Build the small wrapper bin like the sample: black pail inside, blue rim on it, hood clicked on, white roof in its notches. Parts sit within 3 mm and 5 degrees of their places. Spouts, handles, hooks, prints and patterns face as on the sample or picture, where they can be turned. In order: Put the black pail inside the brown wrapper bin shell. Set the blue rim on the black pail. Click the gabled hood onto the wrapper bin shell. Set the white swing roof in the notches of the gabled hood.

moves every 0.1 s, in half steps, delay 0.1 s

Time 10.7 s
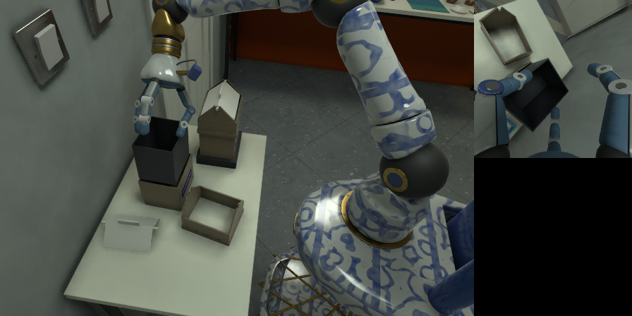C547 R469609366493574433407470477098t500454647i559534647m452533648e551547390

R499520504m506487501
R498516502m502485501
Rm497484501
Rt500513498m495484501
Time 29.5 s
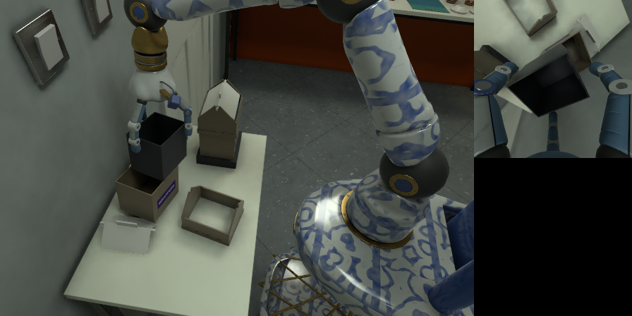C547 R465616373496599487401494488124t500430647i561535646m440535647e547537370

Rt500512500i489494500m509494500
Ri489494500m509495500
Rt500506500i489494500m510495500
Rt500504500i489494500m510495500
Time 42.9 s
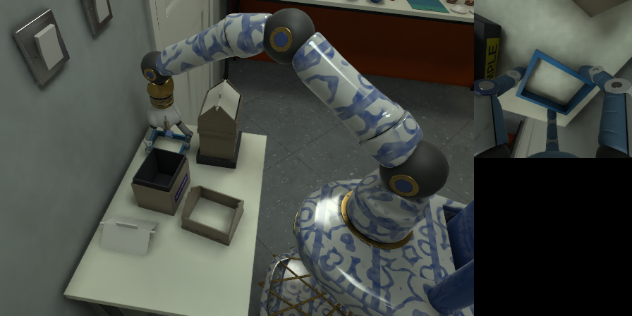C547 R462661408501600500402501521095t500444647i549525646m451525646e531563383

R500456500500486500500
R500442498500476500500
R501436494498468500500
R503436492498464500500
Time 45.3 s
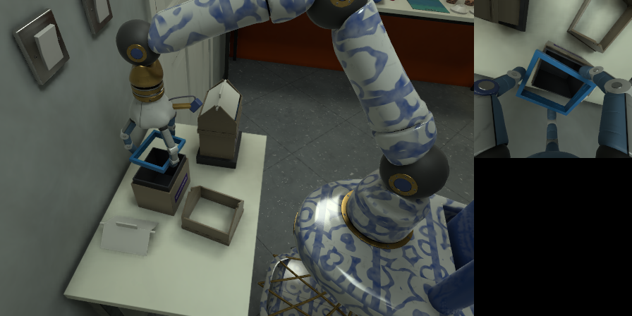C547 R466627368501600500468500405095t500444647i548526646m451525646e544541373

R503516494500494500500m515497499
hold
hold
hold
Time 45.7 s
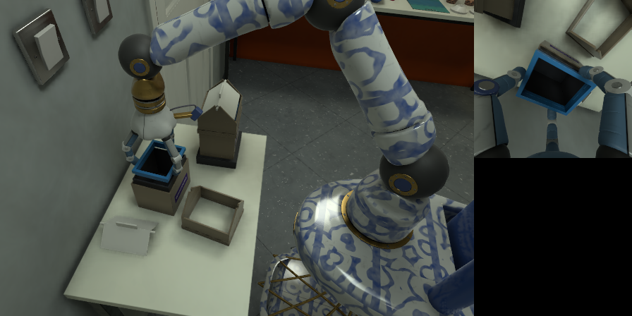C547 R467631366501600499475500403095t500445647i549526646m451526646e543541373

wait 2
R498504498
R497508494502500500500
R497508496
R500508498
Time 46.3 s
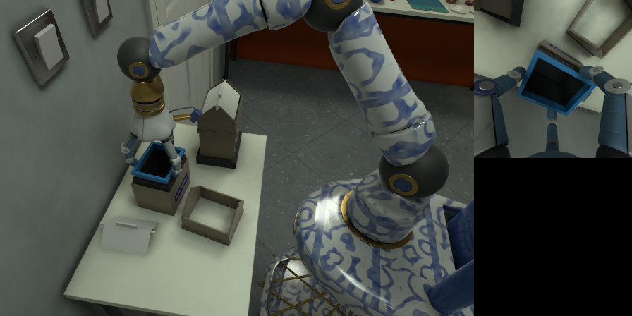C547 R466632366501600500475500403095t500445647i549526646m451526646e542542373

R500508500
R500510500
R500512500
R500510500
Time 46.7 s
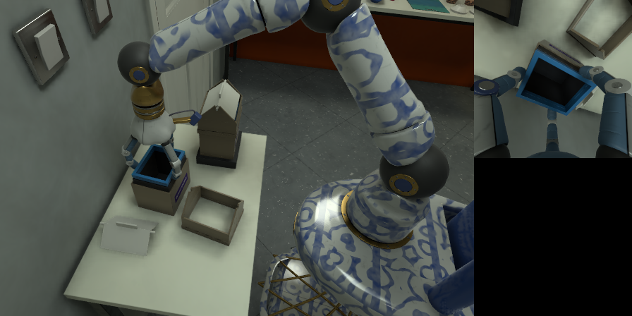C547 R466634366501600500475500403095t500445647i549526646m451526646e542542373

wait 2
Rt500503500i489497500m511497500
Rt500501500i496499500m504499500
R500498500t500499500i501500500m499500500
Rt500498500i501501500m499501500
R500498500t500498500i501501500m499501500
Rt500497500i502501500m498501500
Rt500494500i505503500m495504500
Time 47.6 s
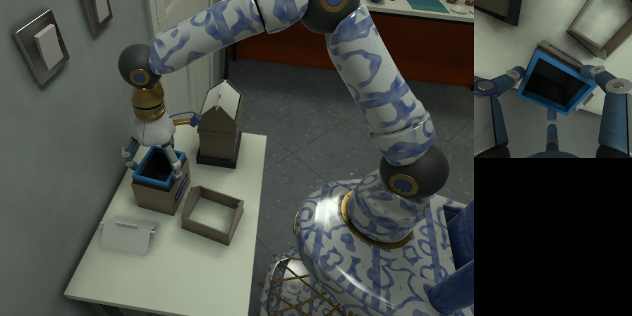C547 R466635366501600500475500403099t500442647i551527646m449527646e541543373

Rt500490500i509507500m491507500
Ri507506500m493506500
hold
hold
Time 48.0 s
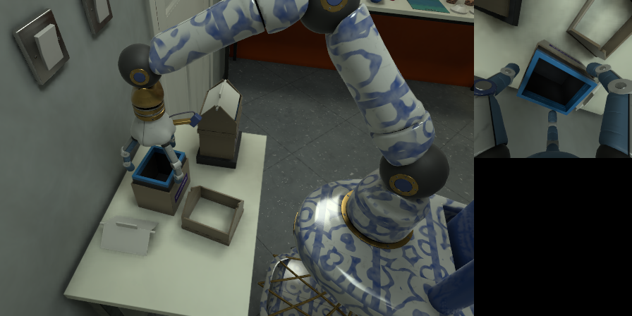C547 R466635366501600500475500403119t500433647i559533647m441533647e541542373

Rm500501500
R500494500t500498500i501501500m499501500
R500480500t500493500i506504500m494504500
R507470495500498500500
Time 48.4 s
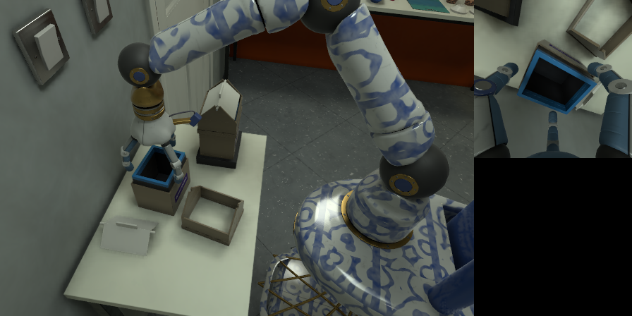C547 R466634366501600500475500403122t500431647i560534647m440534647e541542373

R520466485500492500500
R539468475500486500500
R560474464500480500500
R577484453500476498500
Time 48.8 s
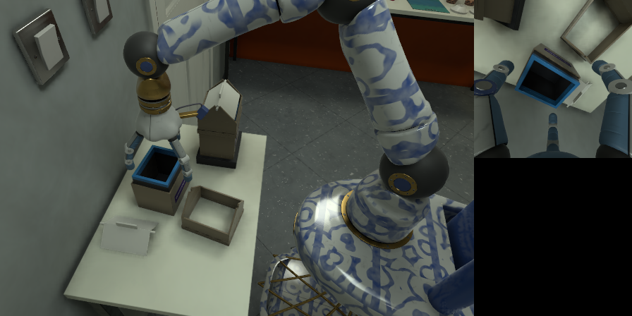C547 R472627362500600500482500402134t500425647i565537647m435538647e546537371

R584494452500472498500
R587506454500472498500
R583518457498472498500
R573528460498476498500
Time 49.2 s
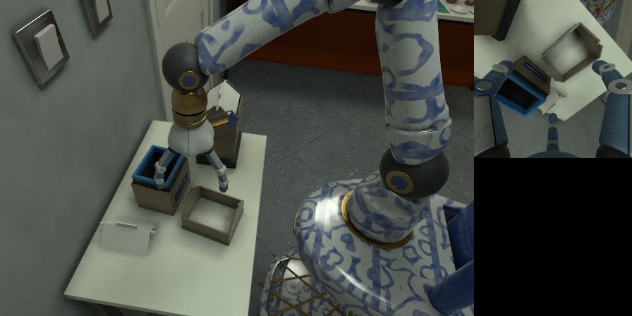C547 R490627352500600501502501400134t500425647i565537647m435538646e560528365

R558534468500480498500e523488491
R541536478500486498500
R520530487498490500500
R509520495
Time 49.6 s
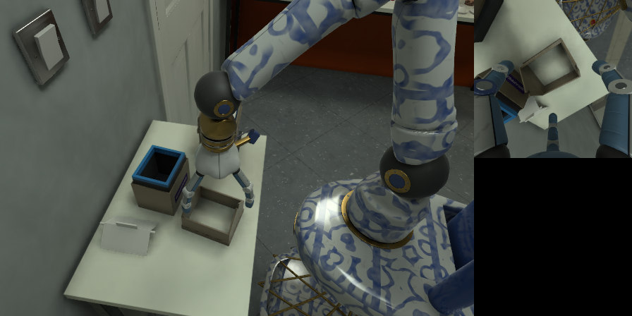C547 R501634345501600500515500401134t500425647i565537647m435538647e565524362

hold
R500502500500500498500
hold
hold
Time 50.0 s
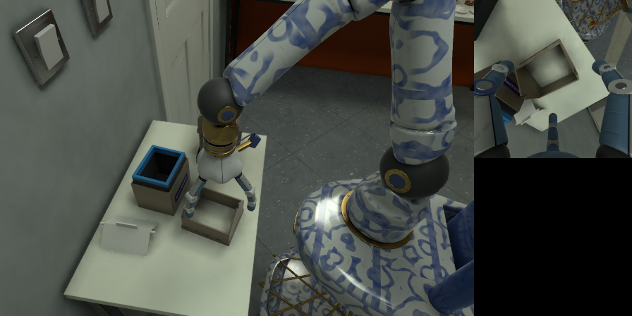C547 R502636345501600500517500401134t500425647i565537647m435538646e565525362

hold
R500520500
R500540500
R500552500
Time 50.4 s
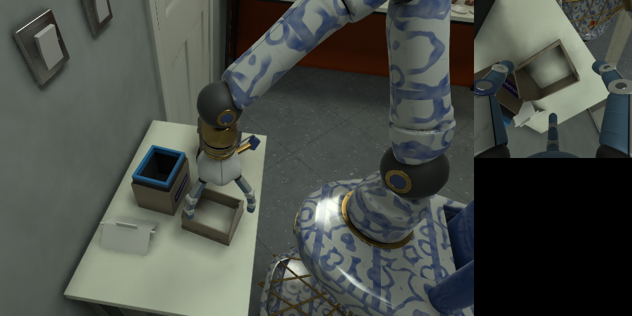C547 R502639345501600500517500401134t500425647i565537647m435538646e563525363

R500554502
R500548502
R500536500
R500528500
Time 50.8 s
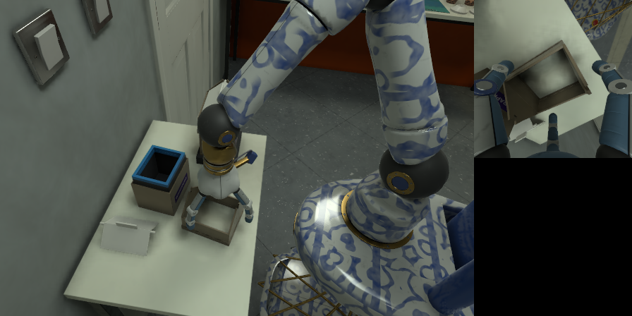C547 R502650345501600500517499401134t500425647i565537647m435538646e556530366

R500522500
R500512500
hold
hold
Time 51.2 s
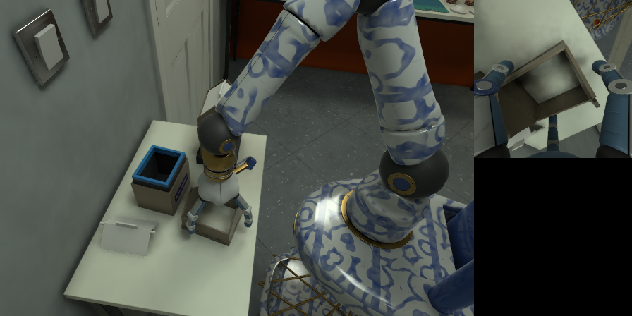C547 R502654345501600500517500401134t500425647i565537647m435538646e553532367

hold
Rt500506500i495497500m505497500
Rt500512500i490495500m510494500
Rt500511500i490494500m510494500
Rt500507500i490494500m510494500
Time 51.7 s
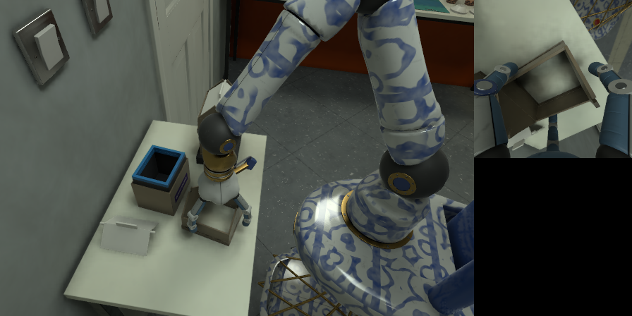C547 R502654345501600500517500401118t500434647i558534647m442534647e553532367

Rt500493500i490494500m499500500
Ri490494500
Rt500503500i495497500m507495501
Rt500520500i481489498m526485499
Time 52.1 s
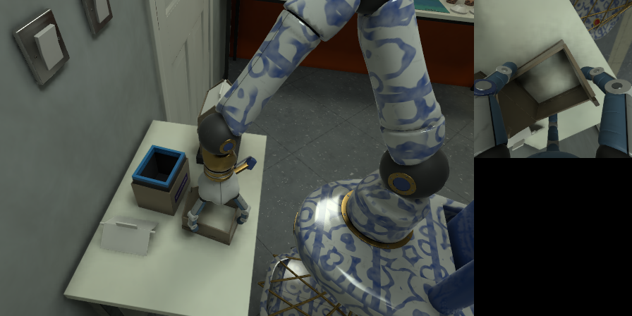C547 R502654345501600500517500401111t500429647i547527647m443533646e553532367

Rt500533498i468482492m540477493
Rt500534498i463479489m542474491
R500488500500504500500
R502470500500508500500i464480489m540473491
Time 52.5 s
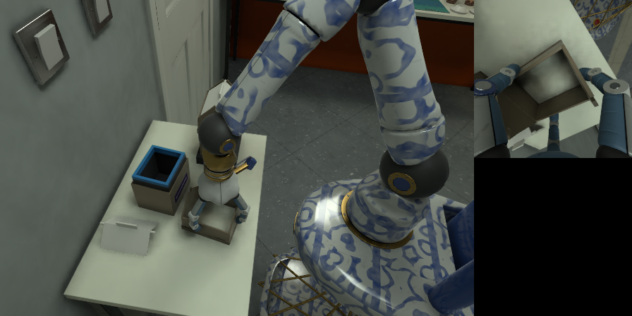C547 R502653345501600500517500401102t500435647i545525646m448533647e553532367

R506450499500516500500
R508432499500526500500
R510424499500534500500
R510426499500538500500
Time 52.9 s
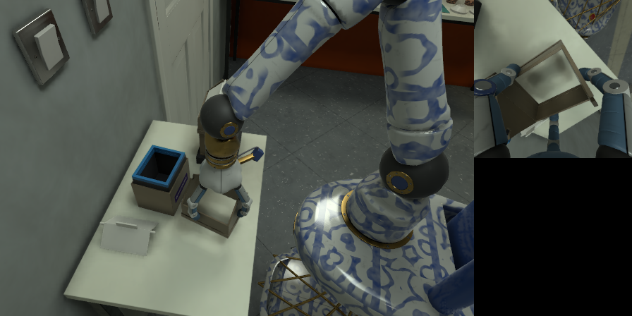C547 R503642345501600500502500400102t500435647i545525647m448532647e560527363

R508430501500538500500i464481489m539472491
R502434502500538498500
R493438505500538498500
R483442508500538500500
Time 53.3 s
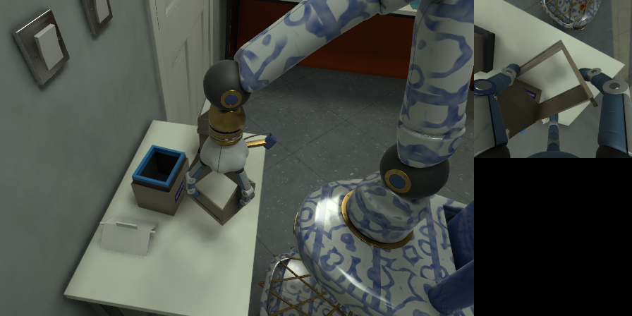C547 R504627345501600500473500404102t500435647i544526646m448532647e571521354

R475446509500538500500
R465454513500538500500
R456464516500538500500
R450474519500538500500
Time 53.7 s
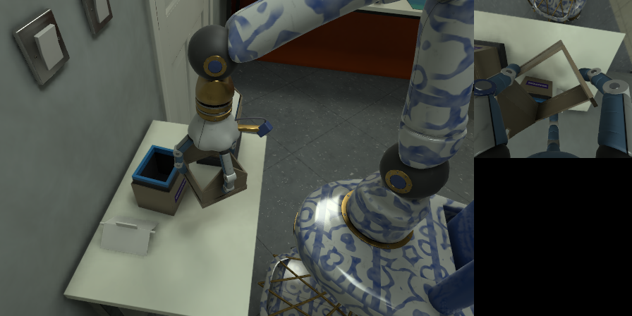C547 R498616348501600500446500416102t500435647i544526646m448532647e572520352

R446482517500538500500
R442490520500538500500
R440498522500538500500
R440504522500538500500
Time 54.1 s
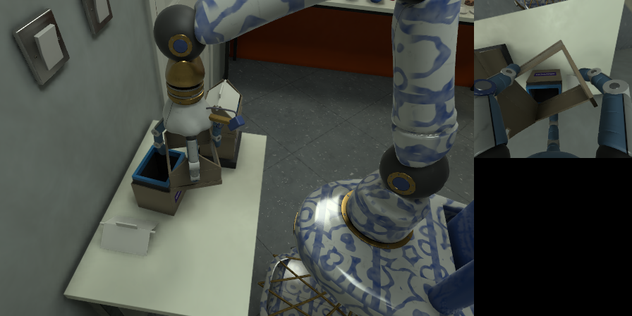C547 R486613352501600500424501435102t500435647i544526646m448532647e564524358

R441510524500538502500i464481490m539471491
R439518526500536502500
R441524526500534502500
R448528521500530502500
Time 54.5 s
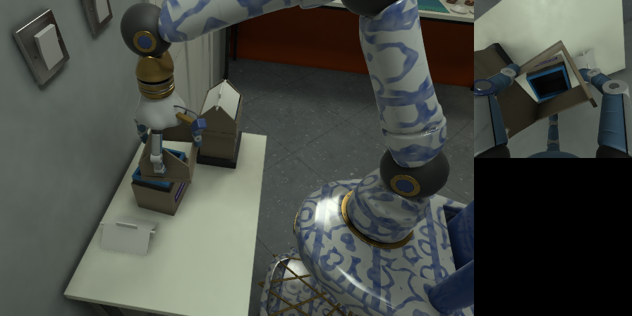C547 R473616357501600499409501458102t500435647i543526647m447531647e552531362

R462526517500522502500e466528515
R477522511502514502500
R491516505500508502500
R498506500
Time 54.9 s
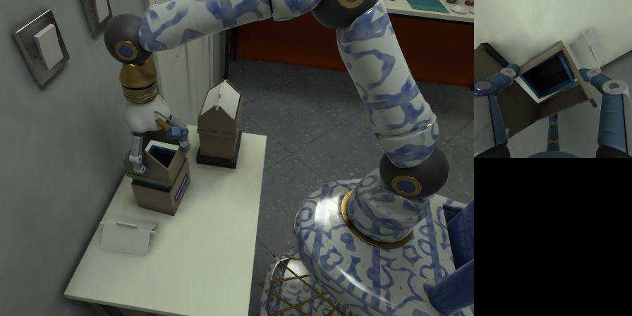C547 R465621361501600500404501472102t500435647i543526647m447531647e544537365

R500500502500500500500
hold
hold
hold
R498512502500502502500
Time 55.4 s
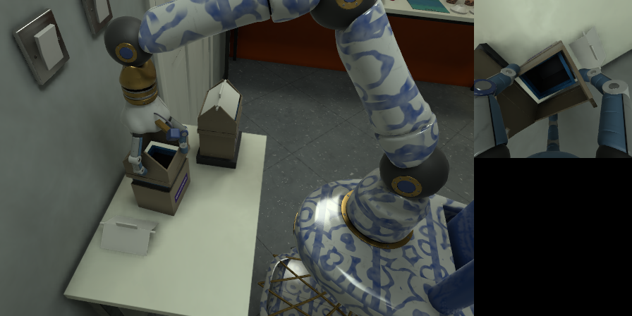C547 R465622361501600500404501473102t500435647i543526647m447531647e543537365

R496528503
R496534503500502500500
R498530502
R500522502
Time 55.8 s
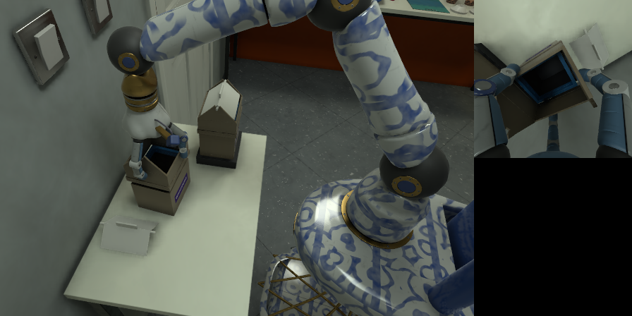C547 R465627361500600500403500474102t500435647i543526647m447531647e542538366

R502516500
R502514500
R500512500
R500506500
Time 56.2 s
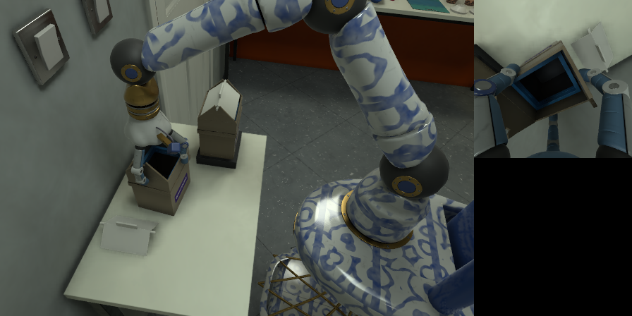C547 R465631361500600499403500474102t500435647i543526647m447531647e541540366

R500502500
hold
hold
R500506500
R500512500
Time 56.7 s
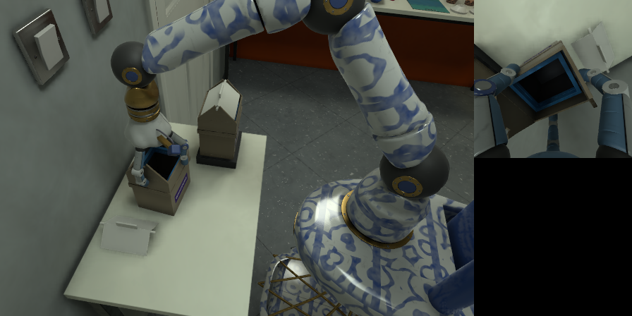C547 R465632361500600500403500474102t500435647i543526647m447531647e540540366

R500516500i466481490
R500524500
R500528502i467480490m542476491
R500532502
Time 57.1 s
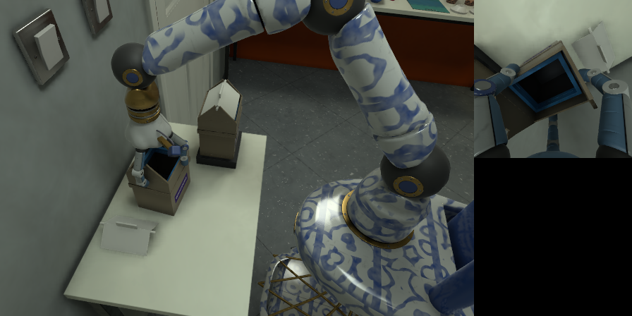C547 R465632361500600500403500474102t500435646i543526646m447531646e540540366

hold
hold
hold
R500520500
R500510500
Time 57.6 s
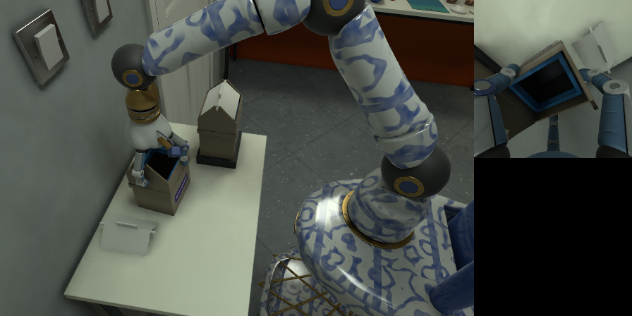C547 R465633361500600500403500475102t500435646i543526646m447532646e540540366

R500500500
R500494500
R500494500
R500494500
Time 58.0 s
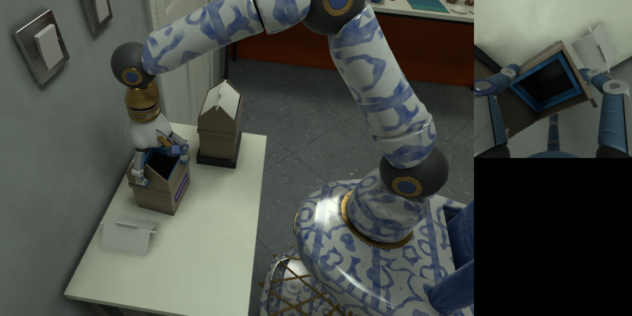C547 R465632361500600500403500475102t500435646i544525646m448532646e540540366

hold
hold
R500494500
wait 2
R500498500t500517501i482490497m521487499
R500500500t500499500i499500500m500500501
R500502500i501500500m499500500
Rt500499500i501501500m499501500
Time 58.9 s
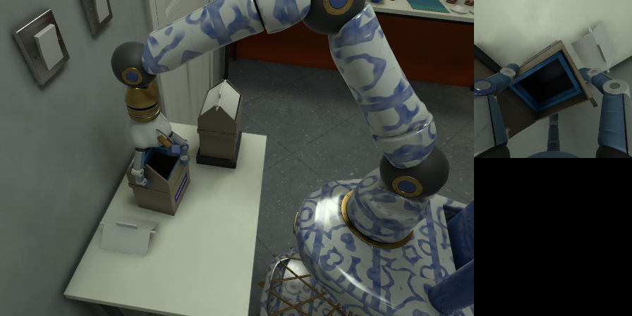C547 R465632361500600500403500475105t500433646i545526647m446533647e540540366

Rt500499500i501501500m499501500
R500500500t500498500i502501500m499501500
R500498500t500495500i511506500m493503500
R500496500t500492500i517510500m489505500
R502492500i516509500m489505500
R502486500t500498501m495502500
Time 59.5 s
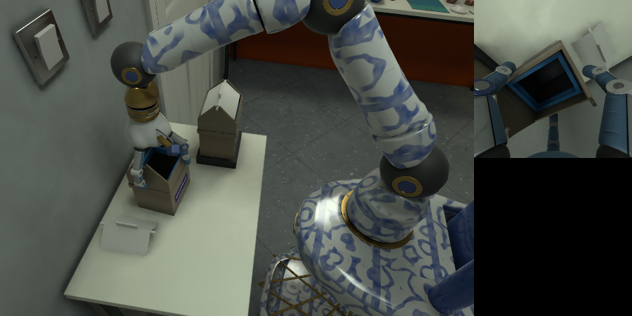C547 R465632361500600500403500474123t500427646i556532647m439536647e540540366

R500478500m500499500
R500474500t500501500
R500484500
R500494500
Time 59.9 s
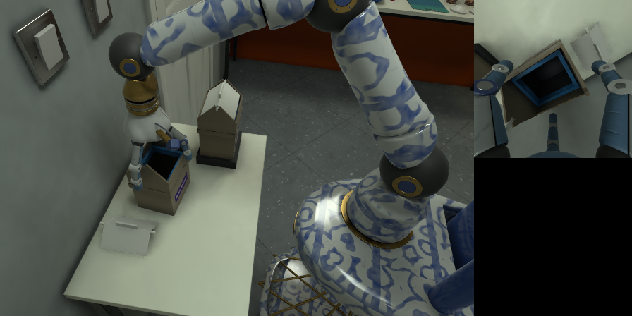C547 R465628361500600500403500474134t500424647i565537647m435538647e542538365

hold
hold
R500480500t500506500i495498500m504498500
R500460500t500511500i491495500m509495500
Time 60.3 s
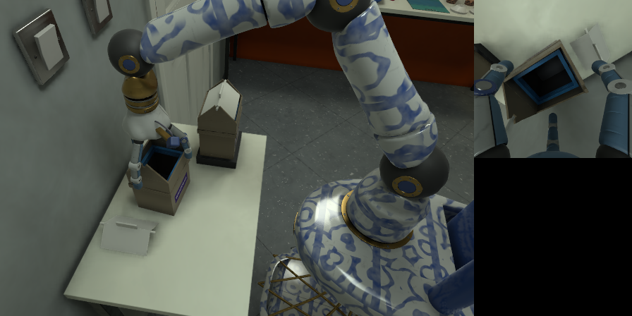C547 R465627361500600500403500474134t500425646i565537647m435537647e542538365

R502454498t500511500i490495500m510494500
R501460492t500508500i491494500m510495500
R498468468500498502500t500505500i490494500m510494500
R496476440501496504500t500504500i490494500m510494500
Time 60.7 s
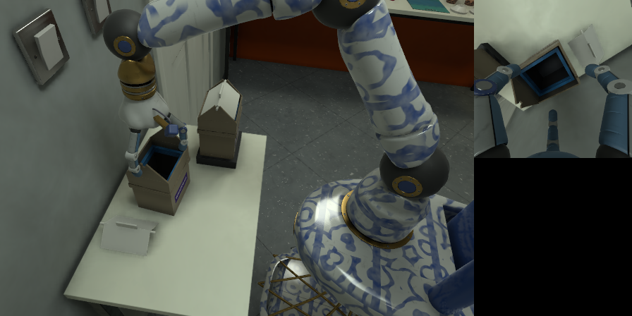C547 R465618361500600500403500474110t500437647i554531647m445532647e544536364

R489492415501494508500t500506500i490495500m510494500e499494474
R479510404499494510500t500507500i490494500m510494500e486502474
R470536411499494510500t500508500i490494500m510494500e473514475
R464562430499492510500t500509500i490494500m510494500
